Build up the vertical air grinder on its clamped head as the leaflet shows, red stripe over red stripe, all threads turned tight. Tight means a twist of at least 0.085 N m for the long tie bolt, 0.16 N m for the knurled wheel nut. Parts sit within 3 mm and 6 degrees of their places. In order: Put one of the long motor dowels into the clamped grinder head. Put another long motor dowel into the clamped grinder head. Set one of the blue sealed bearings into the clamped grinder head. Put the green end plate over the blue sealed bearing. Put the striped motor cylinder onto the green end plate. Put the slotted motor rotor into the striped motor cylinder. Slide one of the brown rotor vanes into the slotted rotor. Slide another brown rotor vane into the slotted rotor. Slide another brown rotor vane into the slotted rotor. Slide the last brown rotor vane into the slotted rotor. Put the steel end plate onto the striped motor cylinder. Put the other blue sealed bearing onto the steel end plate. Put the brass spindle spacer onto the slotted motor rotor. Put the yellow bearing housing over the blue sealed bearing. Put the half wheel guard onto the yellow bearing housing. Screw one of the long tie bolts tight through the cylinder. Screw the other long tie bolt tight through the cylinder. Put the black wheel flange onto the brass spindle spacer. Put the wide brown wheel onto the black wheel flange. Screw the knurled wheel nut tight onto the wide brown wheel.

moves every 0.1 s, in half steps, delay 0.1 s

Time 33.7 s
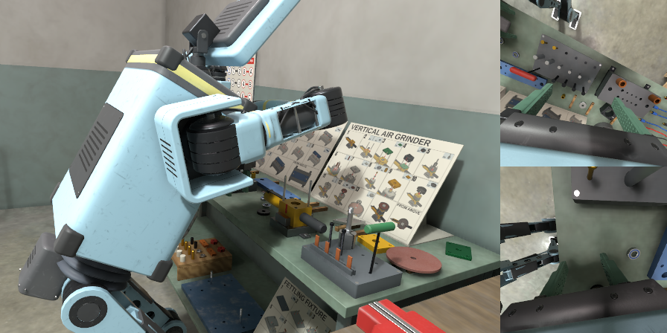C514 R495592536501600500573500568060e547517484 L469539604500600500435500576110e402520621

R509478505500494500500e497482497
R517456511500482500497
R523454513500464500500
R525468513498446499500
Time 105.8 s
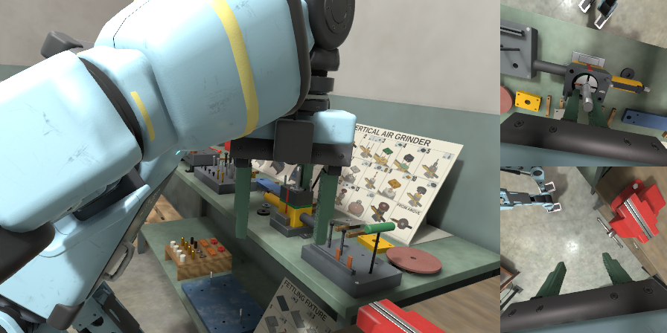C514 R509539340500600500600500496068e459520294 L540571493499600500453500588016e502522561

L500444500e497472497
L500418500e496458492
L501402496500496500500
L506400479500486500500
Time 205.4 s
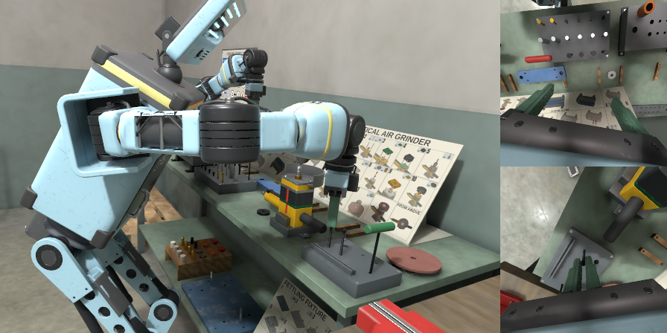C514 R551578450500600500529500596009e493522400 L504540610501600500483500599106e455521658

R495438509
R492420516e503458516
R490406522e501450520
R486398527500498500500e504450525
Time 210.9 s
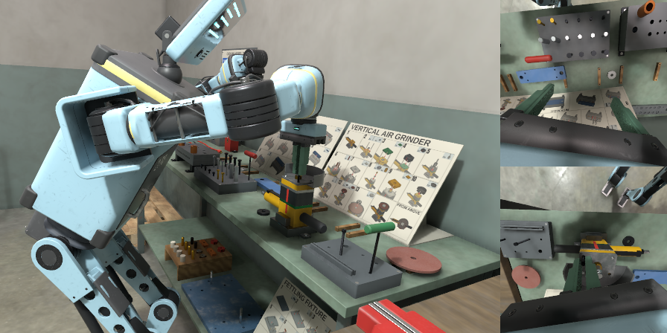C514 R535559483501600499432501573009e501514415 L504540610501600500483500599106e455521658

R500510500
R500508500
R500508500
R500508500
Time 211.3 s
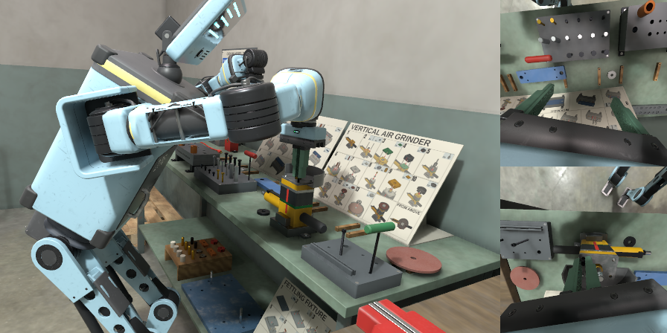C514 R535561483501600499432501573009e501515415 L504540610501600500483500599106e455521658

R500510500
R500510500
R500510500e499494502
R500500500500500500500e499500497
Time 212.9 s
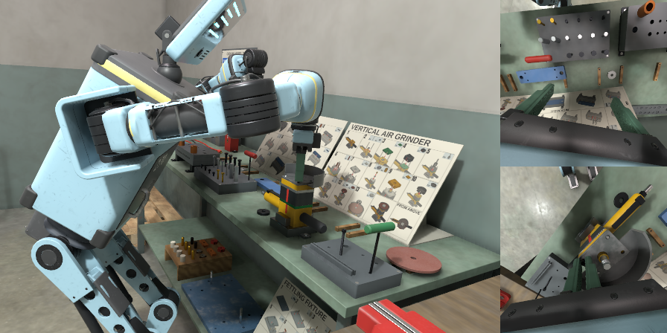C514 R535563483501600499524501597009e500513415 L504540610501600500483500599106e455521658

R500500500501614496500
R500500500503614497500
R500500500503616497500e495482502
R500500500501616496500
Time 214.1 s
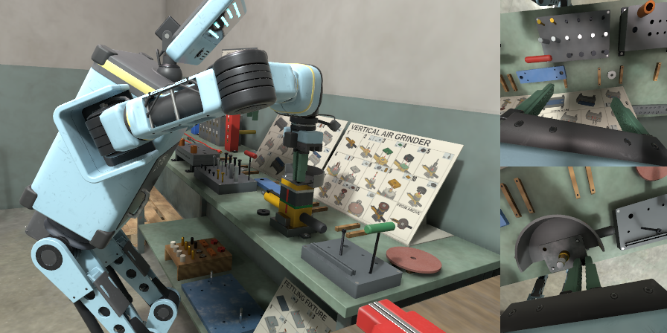C514 R535563483501600499533499406009e497503416 L504540610501600500483500599106e455521658

R500500500501614498500e492474510
R500500500501614496500
R500498500499614496500
R501498498501616498500e490472511
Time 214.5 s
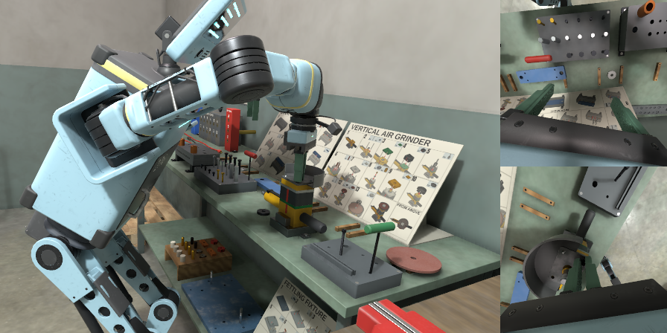C514 R535563483501600499450500413009e495498418 L504540610501600500483500599106e455521658

R501500498501616496500
R498500499501614496500
R498500499501606498500
R500500500501566498500
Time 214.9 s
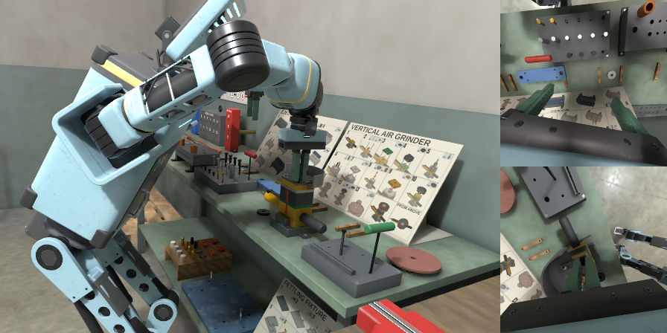C514 R535563483501600499402501481009e493492421 L504540610501600500483500599106e455521658

R500500500500524500500
R500500500500504500500
hold
R500498500500492500510
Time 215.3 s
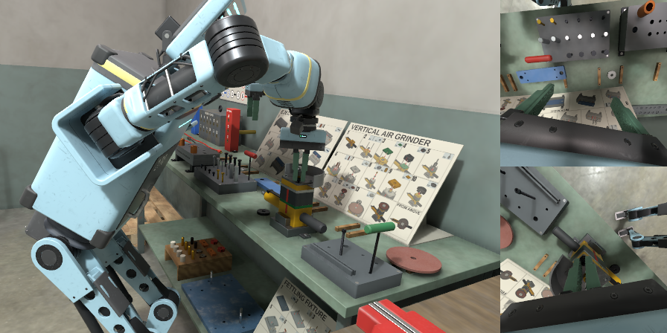C514 R535563483501600499401501511009e493490422 L504540610501600500483500599106e455521658

R500498500499452502500
R501500498499408502500
R501502498499388504500e507520488
R500502500499384504500
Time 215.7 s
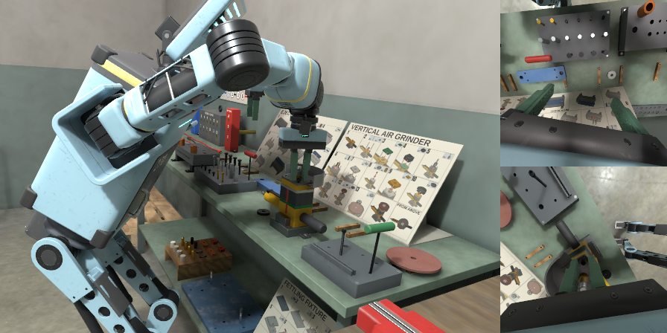C514 R535563483501600499403501476019e494493420 L504540610501600500483500599106e455521658

R499500502499384502500
R500500500499384502500
R498500499499384504500
R500500500499384504500e505520491
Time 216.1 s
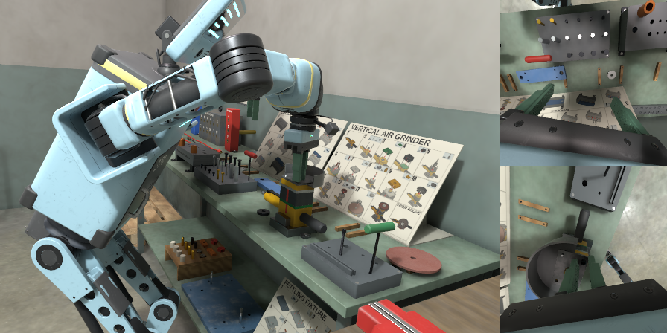C514 R535563483501600499455500411019e496498418 L504540610501600500483500599106e455521658

R500500500499384502500
R500500500499384502500
R500500500499384502500
R500500500499384504500e506518496
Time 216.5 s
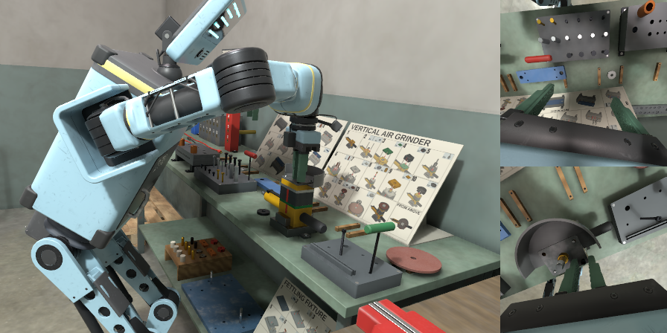C514 R535563483501600499539499408019e497503416 L504540610501600500483500599106e455521658

R500500500499384504500
R500500500499384502500
R501502498499384502500e502514494
R500500500499384502500
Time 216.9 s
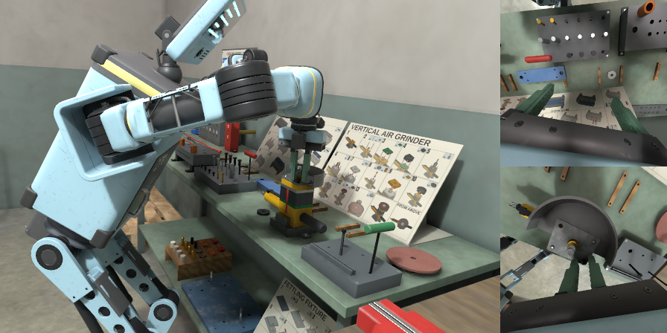C514 R535563482500600499595499470019e498508415 L504540610501600500483500599106e455521658

R500500500499384502500
R500500500499384504500
R500500500499382504500e506514502
R500500500499382502500
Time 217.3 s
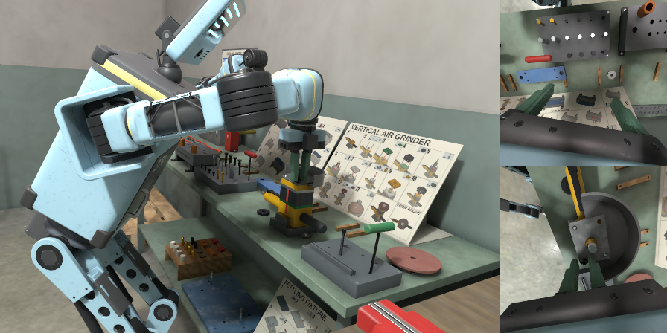C514 R535563482500600500585500553019e499512414 L504540610501600500483500599106e455521658

R500500500499384502500
R498502499499384502500e503512499
R500500500499384502500
R500500500499384502500
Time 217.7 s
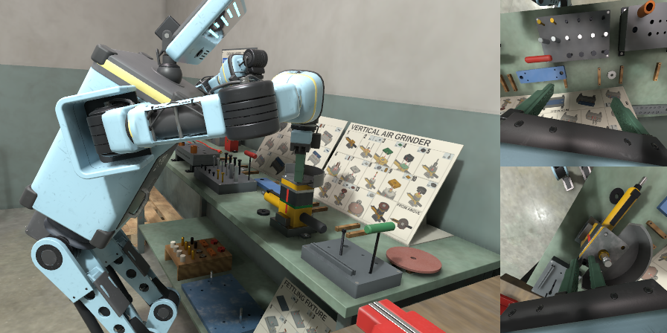C514 R535563482500600500513500599019e500514414 L504540610501600500483500599106e455521658

R500500500499384502500
R500500500499392502500e502506501
R500500500500432500500
R500500500500474500500
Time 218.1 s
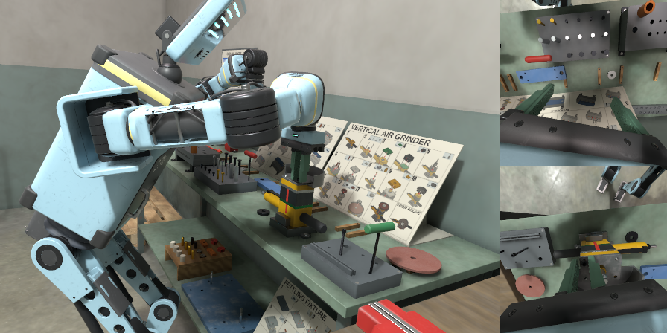C514 R535563482500600500435500576019e501517414 L504540610501600500483500599106e455521658

hold
hold
R500500500500550500481
R500500500501598498500
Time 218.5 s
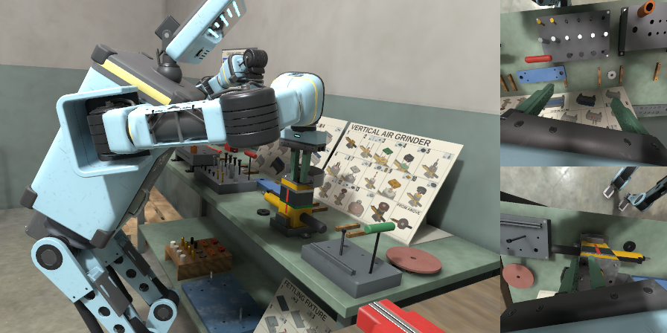C514 R535563482500600500426500568019e501517414 L504540610501600500483500599106e455521658

R500500500501616498500
R503498499501616498500e496482501
R503498499501616498500
R503498497501618498500
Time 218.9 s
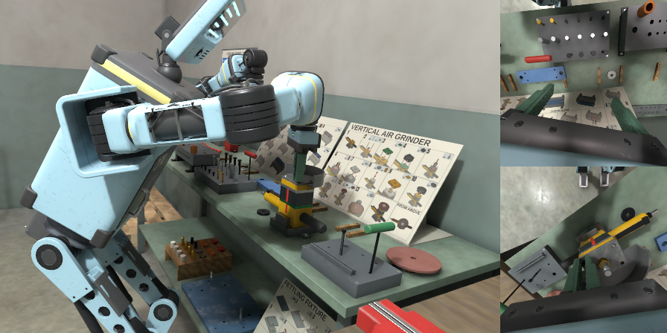C514 R534563483500600500496500600009e500515414 L504540610501600500483500599106e455521658

R501498496501618498500e496484501
R502498494499618497500
R502498494499618497500e494480500
R500498494501618498500
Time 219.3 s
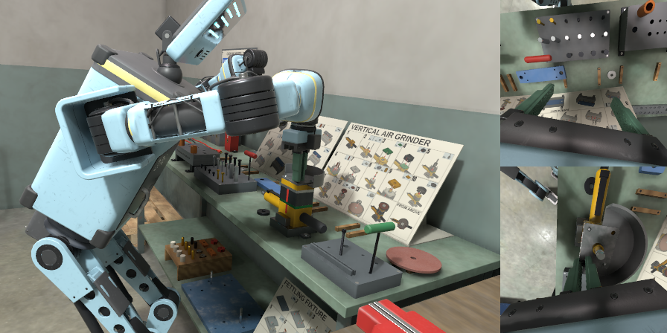C514 R535563483500600501574500568009e500512414 L504540610501600500483500599106e455521658

R501498492501616498500
R499498491498616499500e493478502
R499498491497618501500e492474504
R498498493498618499500e494478504
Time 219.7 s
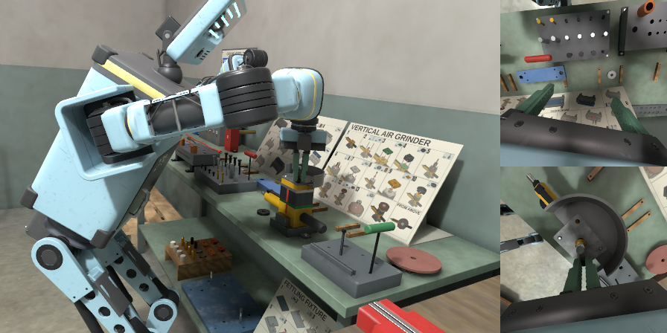C514 R535563483501600501599499487009e498509414 L504540610501600500483500599106e455521658

R496498492498618499500
R496498492500618500500e492476504
R496498492500616500500
R496498494498610499500
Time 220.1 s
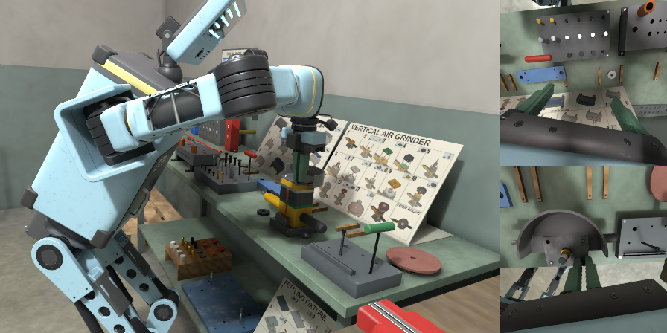C514 R535563483501600501553501415009e497504415 L504540610501600500483500599106e455521658

R496498494497584501500
R496498494499556502500
R496498494499542502500e494484504
R496498494499540502500
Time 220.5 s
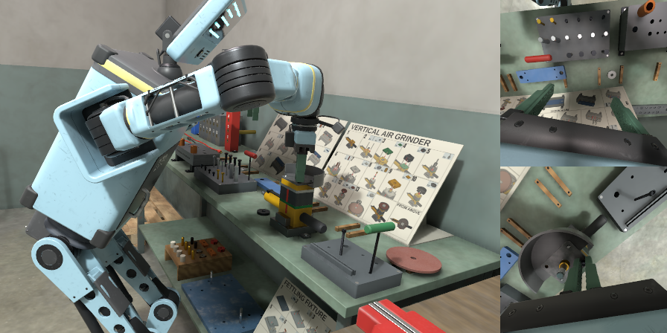C514 R535564483501600501493501400009e496502416 L504540610501600500483500599106e455521658

R496498494497538501500
R495498496497544501500
R495498496500570500500
R495498496500600500500
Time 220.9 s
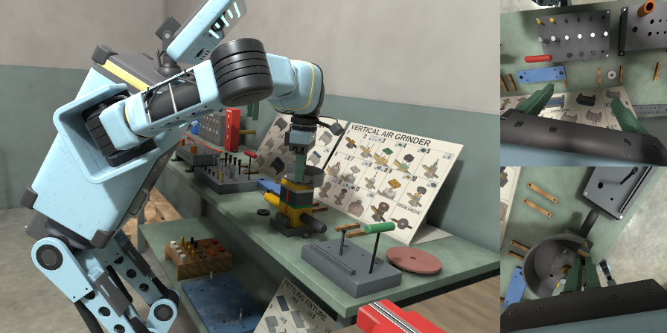C514 R535564483501600501463501407009e495499417 L504540610501600500483500599106e455521658

R495498496500614500500e490472511
R495498496500616500500
R497498497500616500500
R497498497500608500500
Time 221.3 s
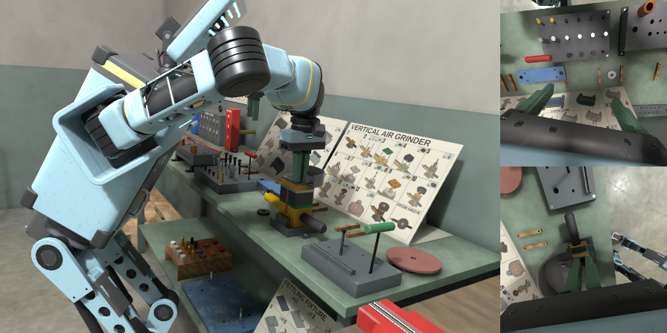C514 R535564483501600501408501462009e494494419 L504540610501600500483500599106e455521658

R497498497500568500500
R499498496500526500500
hold
hold
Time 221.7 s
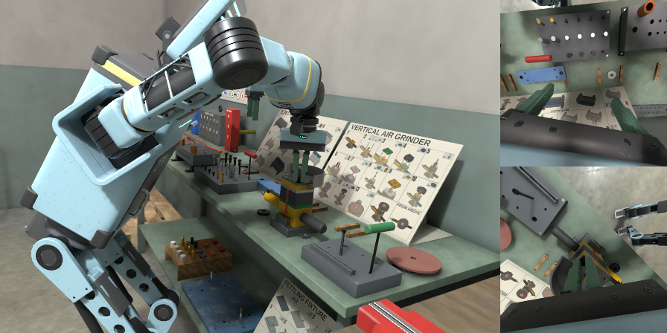C514 R535564483500600501401500513009e492491420 L504540610501600500483500599106e455521658

R500500500500500500500
hold
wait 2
R499498497497450501510e512530485
R499498497497400501500
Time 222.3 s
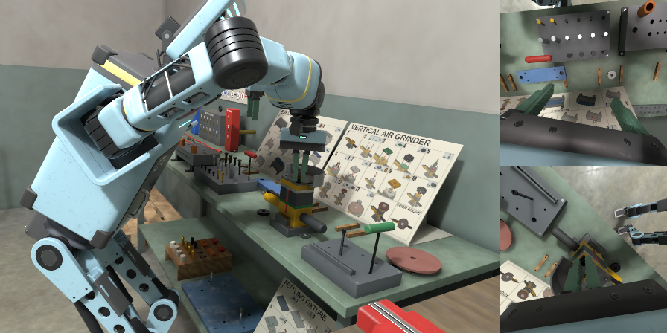C514 R535564483500600501401500514009e493491420 L504540610501600500483500599106e455521658

R499498497499384502500
R498500499499384502500
R500500500499384502500
R500500500499382502500
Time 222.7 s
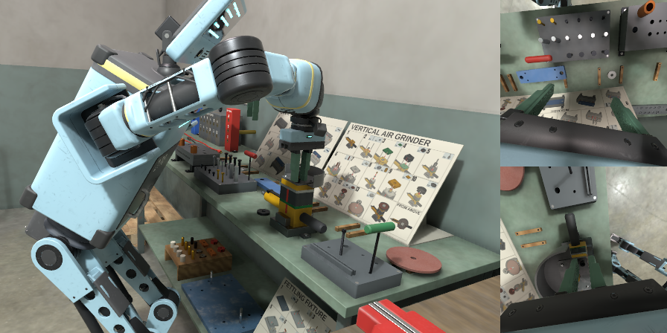C514 R535563482500600500421500439019e495499417 L504540610501600500483500599106e455521658

R500500500499382502500e506518496
R500500500499384502500
R499500502499384502500
R500500500499384502500
